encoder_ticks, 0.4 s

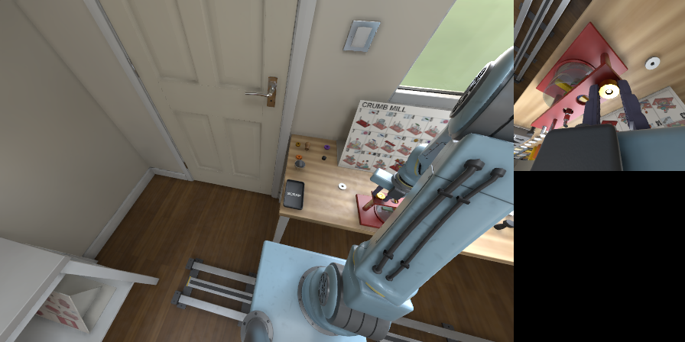R joints 3 18 -28 130 5 40 156, 385 -167 130, 1 0 -100, 49 87 0, 26. Torso joints 461. Base. Camera 12 201 660, 58 14 -80, 23 -97 0
2086,2257,1727,3525,2109,2502,3819,26,461,0,0,2048

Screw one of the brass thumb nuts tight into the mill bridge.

2086,2257,1727,3525,2108,2502,3818,41,461,0,0,2048
